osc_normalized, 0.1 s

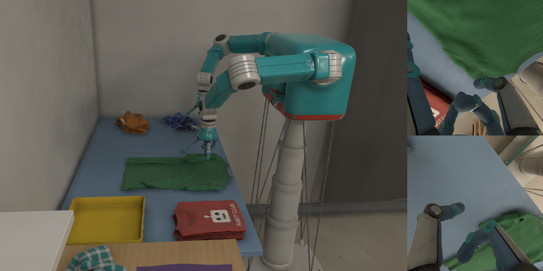R 384 -277 149, 0 1 -100, 2 100 1, 46, tips 0 -30 123, -17 0 79, 0 30 123, -98 0 106. L 420 124 143, 0 1 -100, -3 -100 -1, 22, tips 0 6 120, 99 0 106, 0 -30 123, 17 0 79. Base. Camera 635 1449 786, -14 -91 -38, -99 13 4

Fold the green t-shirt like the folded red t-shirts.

[0.000, 0.000, 0.000, 0.000, 0.000, 0.000, 0.27, 0.000, 0.000, 0.000, 0.000, 0.000, 0.000, 0.000, 0.000, 0.000, 0.000, 0.000, 0.000, -0.001, 0.017, -0.077, 0.000, 0.001, 0.007, 0.64, 0.000, 0.000, 0.000, 0.000, 0.000, 0.000, 0.000, 0.000, 0.000, 0.000, 0.000, 0.000, 0.000, 0.000, 0.000]
